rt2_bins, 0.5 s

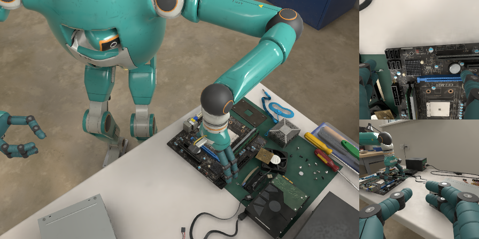R 528 -45 181, 23 97 -9, 97 -23 0, 20, tips 0 -19 146, 12 18 146, -12 18 147. L 458 387 47, 6 5 -100, -72 -69 -8, 126, tips 0 75 145, 12 -74 146, -12 -74 146. Camera 930 337 835, -61 -5 -79, -9 100 0

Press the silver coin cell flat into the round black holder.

0 128 128 128 128 128 128 214 128 128 128 128 128 128 128 128 128 131 131 119 128 128 128 0 128 128 128 128 128 128 128 128 128
